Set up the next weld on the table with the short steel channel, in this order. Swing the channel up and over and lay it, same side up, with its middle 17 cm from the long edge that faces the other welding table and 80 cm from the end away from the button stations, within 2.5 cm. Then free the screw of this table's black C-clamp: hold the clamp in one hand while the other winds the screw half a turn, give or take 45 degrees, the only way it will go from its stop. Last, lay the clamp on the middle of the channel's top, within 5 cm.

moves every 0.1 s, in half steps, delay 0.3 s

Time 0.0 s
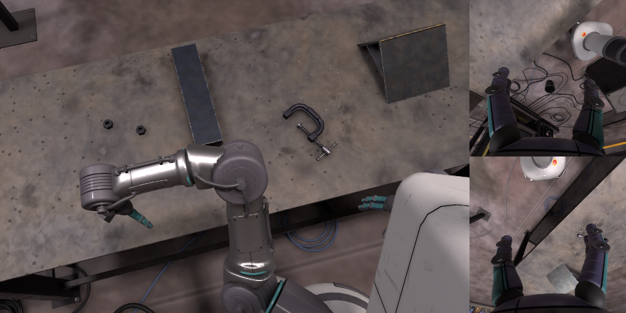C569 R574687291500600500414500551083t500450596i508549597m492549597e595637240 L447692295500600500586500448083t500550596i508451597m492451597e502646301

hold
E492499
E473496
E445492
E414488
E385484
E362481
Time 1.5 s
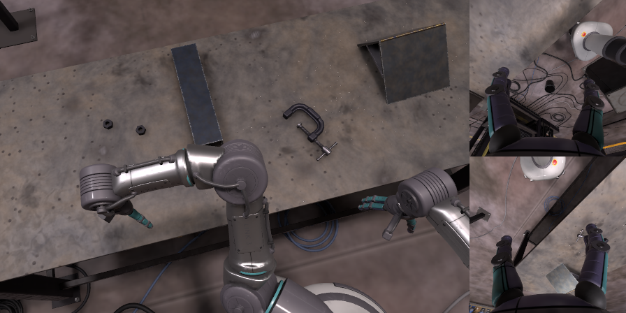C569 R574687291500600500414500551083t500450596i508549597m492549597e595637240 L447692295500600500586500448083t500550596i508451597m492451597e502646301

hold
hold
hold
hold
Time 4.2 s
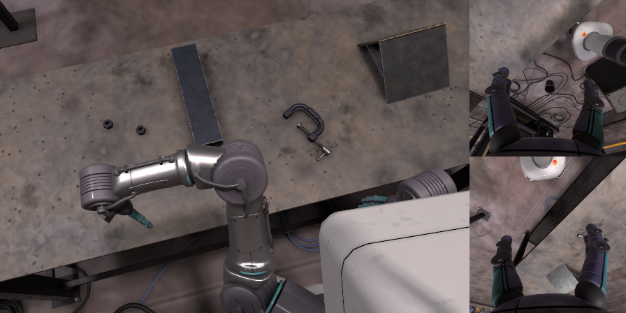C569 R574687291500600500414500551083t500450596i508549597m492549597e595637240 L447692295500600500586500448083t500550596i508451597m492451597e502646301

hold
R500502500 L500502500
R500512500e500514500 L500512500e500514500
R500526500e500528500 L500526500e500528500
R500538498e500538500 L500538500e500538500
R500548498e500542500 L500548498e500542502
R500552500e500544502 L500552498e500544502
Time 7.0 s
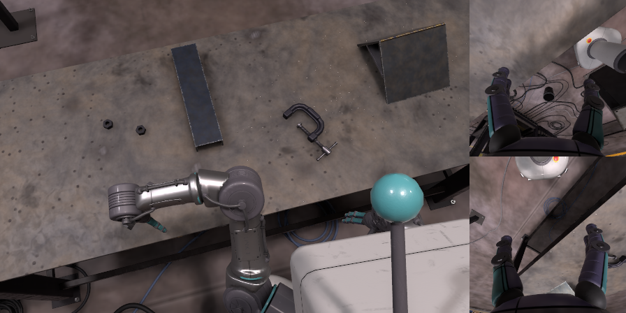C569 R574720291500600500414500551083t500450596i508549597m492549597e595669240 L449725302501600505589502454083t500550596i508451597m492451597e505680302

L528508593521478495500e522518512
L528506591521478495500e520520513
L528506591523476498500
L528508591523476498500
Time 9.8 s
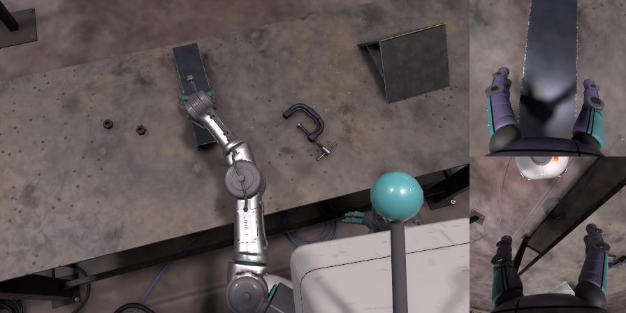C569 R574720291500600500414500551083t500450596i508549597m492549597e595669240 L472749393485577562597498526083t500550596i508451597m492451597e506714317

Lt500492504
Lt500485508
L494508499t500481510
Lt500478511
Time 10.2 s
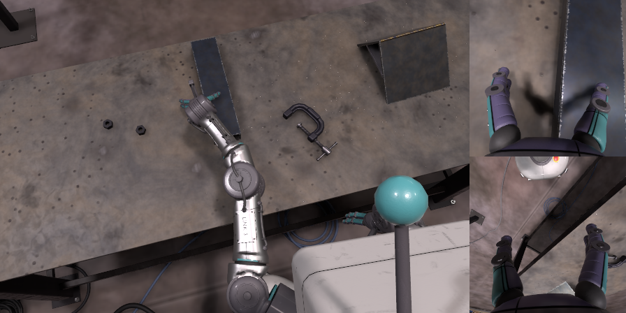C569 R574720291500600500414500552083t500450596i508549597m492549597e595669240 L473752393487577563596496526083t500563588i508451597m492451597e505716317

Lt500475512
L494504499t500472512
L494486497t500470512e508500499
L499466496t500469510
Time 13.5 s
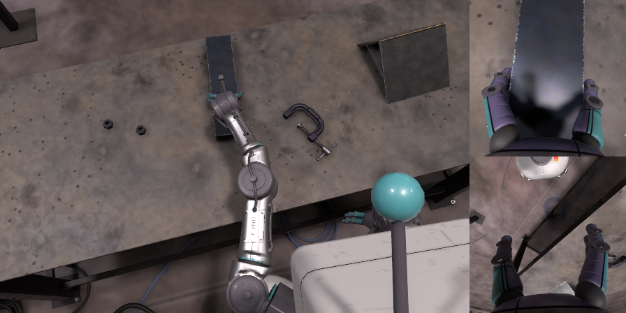C569 R574720291500600500414500551083t500450596i508549597m492549597e595669240 L492753397494577564599498511083t500550596i508456597m492450596e513717317

Li500540496
Lt500455493i500542494m500537499e496490499
Lt500455493m500536500e492480499
Le492482497
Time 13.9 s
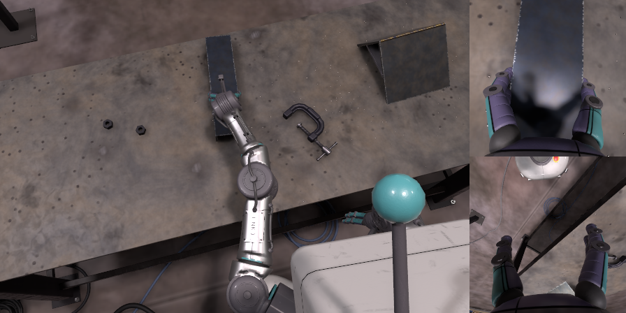C569 R574720291500600500414500551083t500450596i508549597m492549597e595669240 L492753397494577564599498511075t500543598i508458597m492456598e513716317

Le490484498
Le486482498
L503502496
L511498483e513462492
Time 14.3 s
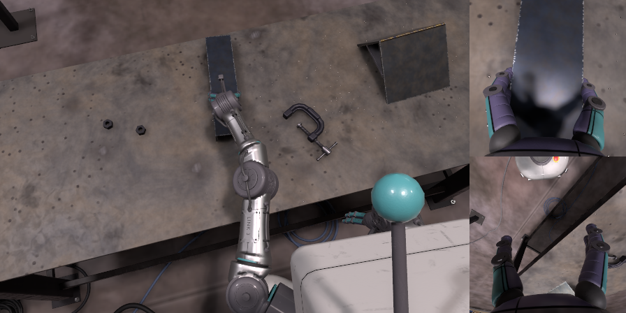C569 R574720291500600500414500551083t500450596i508549597m492549597e595669240 L492753397494577564599498511075t500543597i508458597m492457598e511712317

L521498467
L530498452
L533498446
L533498444
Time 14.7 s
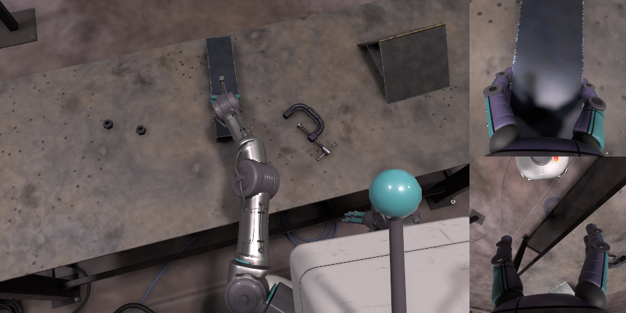C569 R574720291500600500414500551083t500450596i508549597m492549597e595669240 L494753394494577564599498511075t500543597i508458597m492457598e513705315

L535498443
L535498443
L533498444
L533498446500500500500
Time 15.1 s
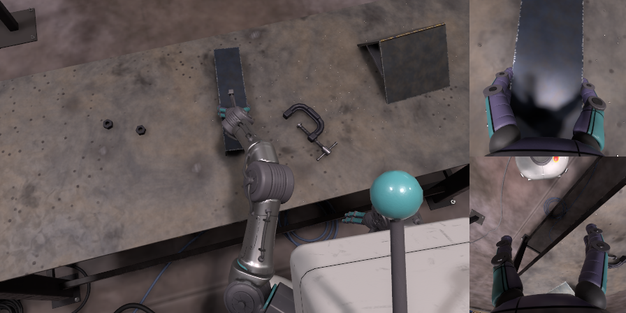C569 R574720291500600500414500551083t500450596i508549597m492549597e595669240 L501753382494577564599498512075t500543597i508458597m492457598e518692309

L531498446i500543494m500534500
L528502450
L525502459
L516502478
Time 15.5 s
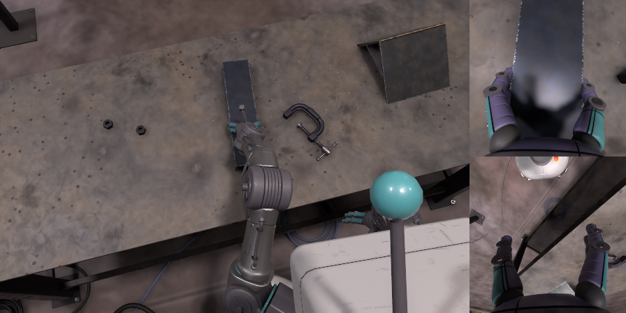C569 R574720291500600500414500551083t500450596i508549597m492549597e595669240 L508753370494577564599498512075t500543597i508458597m492457598e514682303

L507502493
hold
hold
Lt500467499i500532499m500525502
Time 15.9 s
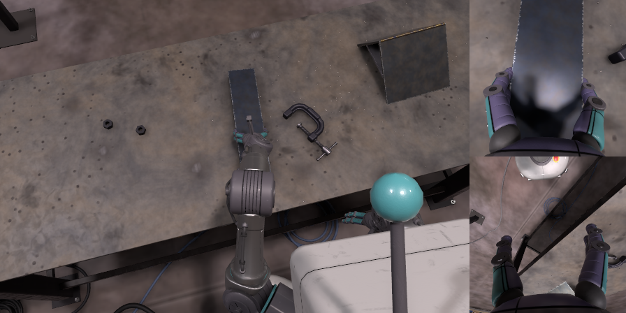C569 R574720291500600500414500551083t500450596i508549597m492549597e595669240 L511753366494577564599498512075t500543597i508457597m492456597e509679301

Lt500491502i500509502m500507502
Lt500501500i500499500m500500501
Lm500500501
Lm500501501
Lt500500501i500500501m500502501
Lt500502501i500498501m500502502
Li500498501m500503502
L498504500498500500500t500501500
L495502507490498498500m500507503
L497494520482500497500t500498501i500501500m500507503
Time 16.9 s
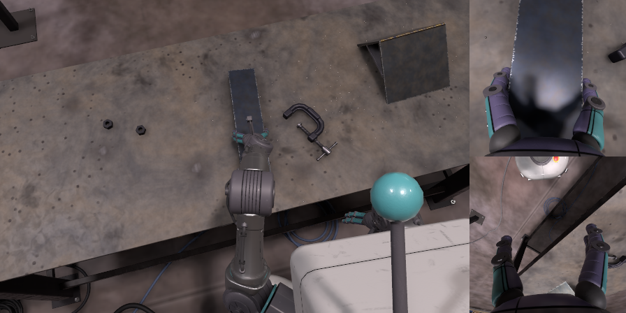C569 R574720291500600500414500551083t500450596i508549597m492549597e595669240 L511753366494577564599498511083t500548597i508453597m492449596e508679301

L504488529478502497500t500495503m500506503
L502490529470502497500t500496502m500505502
L498498528468502497500m500507503
L498504526468500497500t500499500m500507502
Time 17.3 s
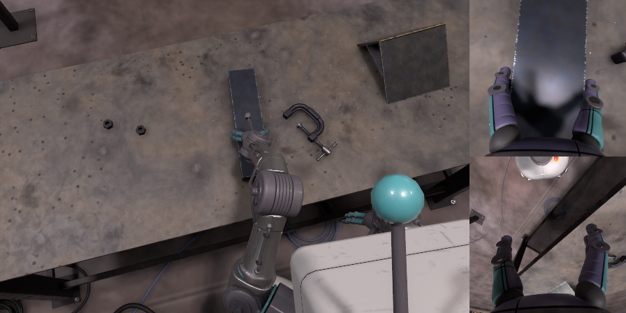C569 R574720291500600500414500551083t500450596i508549597m492549597e595669240 L511752369496584554599498511083t500549597i508453598m492451597e529686302

L497506522474500498500
L498506516480500499500t500500499
L498504510
L499502504496500499500
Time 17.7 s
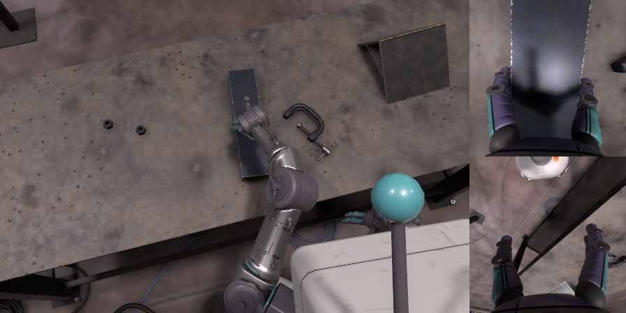C569 R574720291500600500414500551083t500450596i508549597m492549597e595669240 L510752374498593536599498511083t500547598i508453597m492452598e527697309

Lm500506501
hold
Lt500500499i500500499m500500499
Lt500501499i500503499m500497499
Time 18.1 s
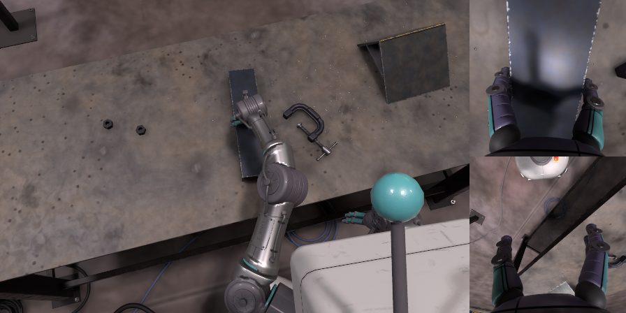C569 R574720291500600500414500551083t500450596i508549597m492549597e595669240 L509753375498596529599499511083t500548597i508453597m492454598e525699311

Li500503499m500496499
Lt500501500i500504500
Lt500491503i500506502m500507502
Lt500471503i500521503m500523504
Lt500455496i500535500m500537501
Lt500453491i500540497m500538499
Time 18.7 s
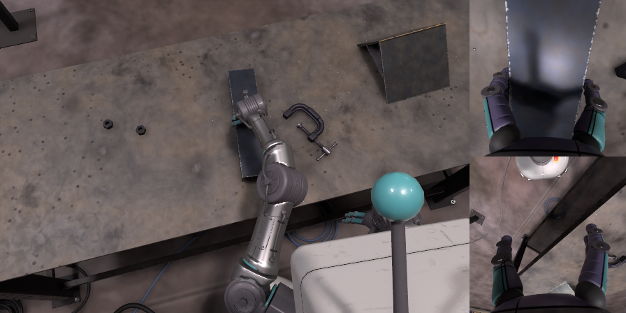C569 R574720291500600500414500551083t500450596i508549597m492549597e595669240 L510753375498596529599498511083t500549596i508455596m492451597e525700311

Lt500454490i500541496m500538498
hold
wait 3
L494500499
L490500498501502496500
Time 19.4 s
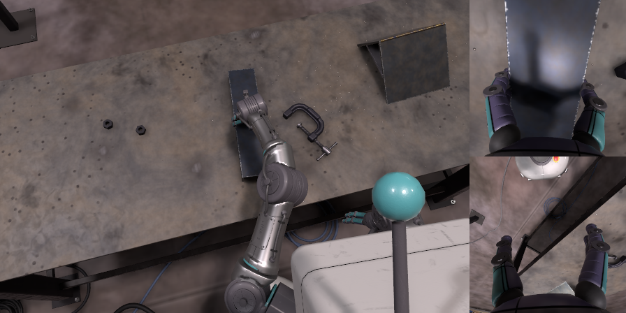C569 R574720291500600500414500551083t500450596i508549597m492549597e595669240 L510753375498596529599499511074t500542597i508457597m492456598e525700311

L484498498501500492500
L482496497502500488500
L482494499503500480500
L480492499504500472500
L478490499504500464500
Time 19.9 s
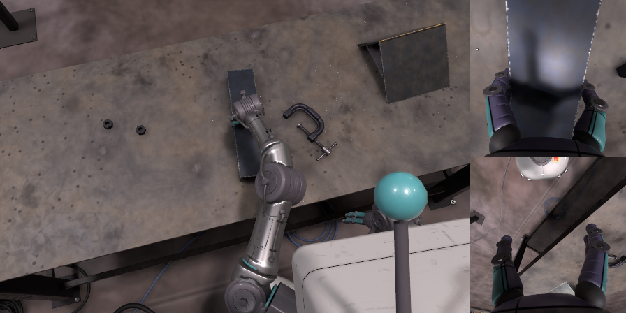C569 R574720291500600500414500551083t500450596i508549597m492549597e595669240 L508753375502596529599495511074t500542597i508457597m492457597e523698311

L476488496505500458500
L476490496505500456500
L476492498505500458500
L476494498505500458500
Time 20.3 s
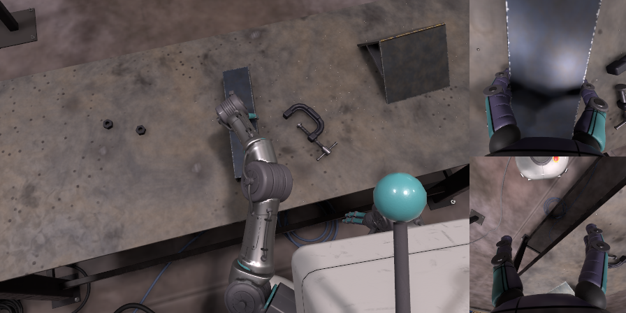C569 R574720291500600500414500551083t500450596i508549597m492549597e595669240 L504750375527591532594469510074t500542597i508457597m492457597e513695311

L476494498505500458500
L474496498505500458500
L476498498505500458500
L476500496505500458500
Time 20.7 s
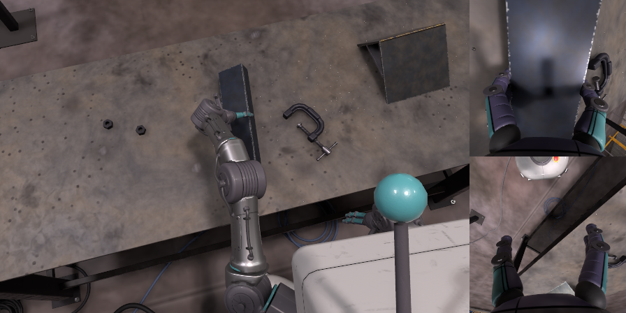C569 R574720291500600500414500551083t500450596i508549597m492549597e595669240 L500749374549580535583445509074t500542597i508457597m492457598e500695312

L476502496504500460500
L478502499504500460500
L478502499504500460500
L478498497504500460500
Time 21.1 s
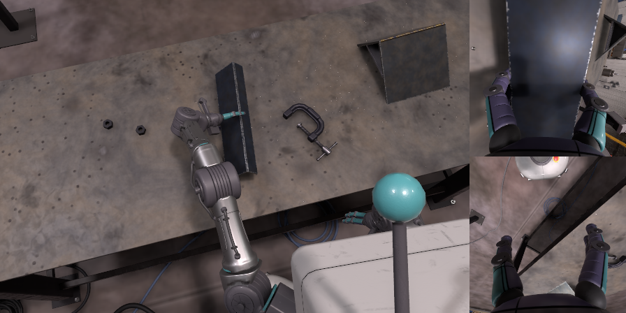C569 R574720291500600500414500551083t500450596i508549597m492549597e595669240 L496748374571560537563422507074t500542597i508457597m492457598e488702311

L480494499504500462500
L482486499504500464500
L484476498505498468500
L488462496504498476500t500459492i500545496m500543499
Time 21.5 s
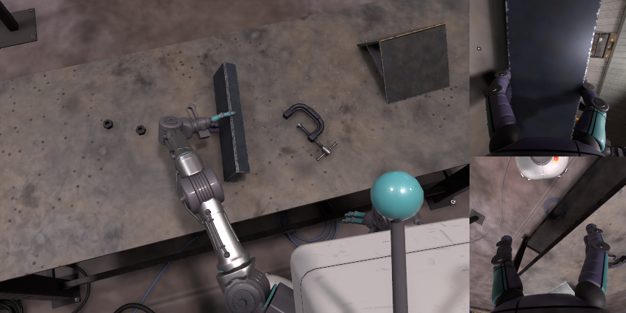C569 R574720291500600500414500551083t500450596i508549597m492549597e595669240 L492749374586534538535406504074t500540597i508455597m492455597e480714311

L493452495502500484500t500459490i500543499m500542501
L492440489
L487440480
L481444469502500498500e486440484
